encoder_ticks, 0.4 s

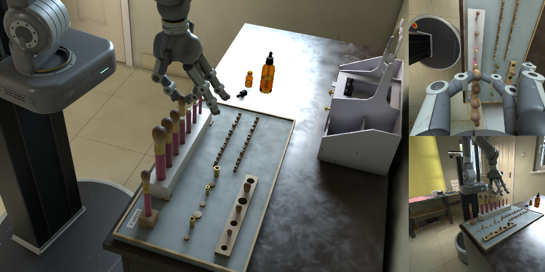R joints -17 -1 0 137 -12 46 -5, 399 104 211, 7 2 -100, 98 17 8, 12, tips 0 -18 174, 30 103 173, 0 18 177, -30 97 176. Torso joints 718. Base. Camera 893 -697 865, -36 68 -64, 87 49 3
1854,2033,2047,3609,1913,2573,1988,12,0,-18,174,30,103,173,0,18,177,-30,97,176,718,0,0,2048

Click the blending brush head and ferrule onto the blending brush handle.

1856,2038,2045,3609,1917,2567,1984,0,0,19,151,30,108,170,0,-40,134,-30,97,176,718,0,0,2048
